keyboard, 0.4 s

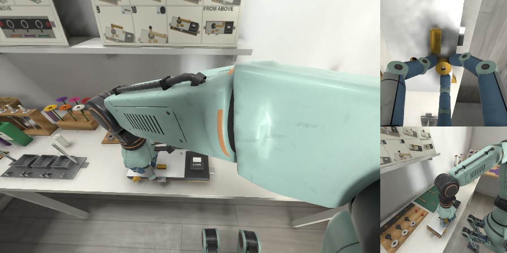R -139 402 197, 0 100 0, -47 0 -88, 26, tips 0 -21 146, 19 7 147, -17 13 146. Base. Head 3 45. Camera 468, 0 71 70, 100 0 0

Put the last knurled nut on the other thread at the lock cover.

> r1 z9 thumb 0 -2 0 index 0 1 0 middle -1 -2 0
